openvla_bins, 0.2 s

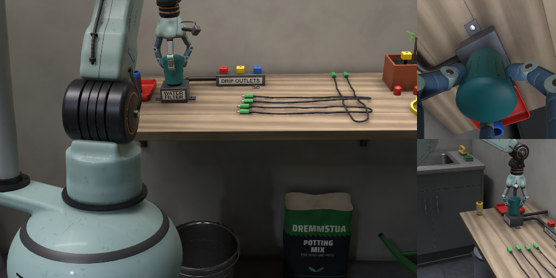R -106 -224 1486, 4 89 46, -88 25 -40, 51, tips 0 -33 146, 28 17 146, -29 18 146. Camera 582, -4 -89 -45

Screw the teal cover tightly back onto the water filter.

128 128 128 130 200 166 64 128 128 128 128 128 128 128 128 128
